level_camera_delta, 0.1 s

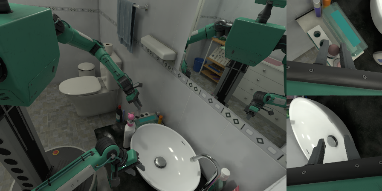R 61 668 342, 62 78 7, -77 62 -14, 40. L 66 710 819, 59 78 -20, -29 -2 -96, 23. Base. Camera 852, 8 60 80, 99 -13 0

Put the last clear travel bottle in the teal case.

R500500500 L500504499500500500495 B500500500
